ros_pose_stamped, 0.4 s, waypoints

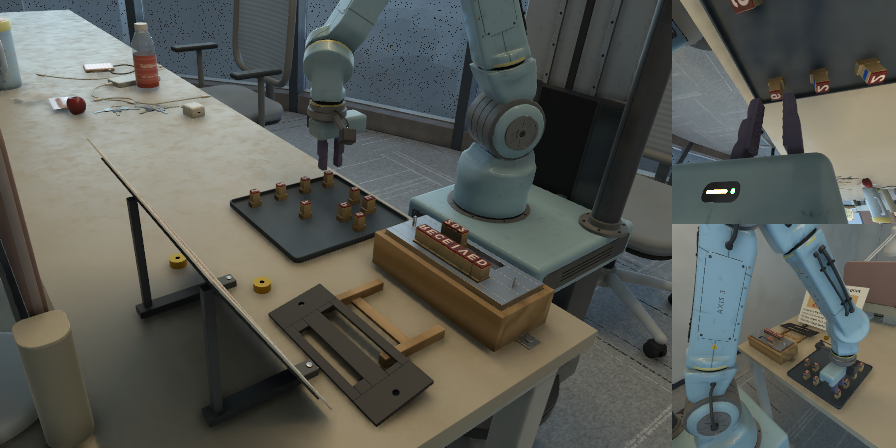R 366 -157 807, -1 0 -100, 100 -1 -1, 23. Camera 930 608 1211, -54 -69 -49, -80 59 5
pose: {position: {x: 0.3660, y: -0.1566, z: 0.8073}, orientation: {x: -0.712, y: -0.702, z: 0.002, w: 0.003}}
gripper: {position: 0.0230}

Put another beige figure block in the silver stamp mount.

pose: {position: {x: 0.3638, y: -0.1573, z: 0.7809}, orientation: {x: -0.712, y: -0.702, z: 0.002, w: 0.004}}
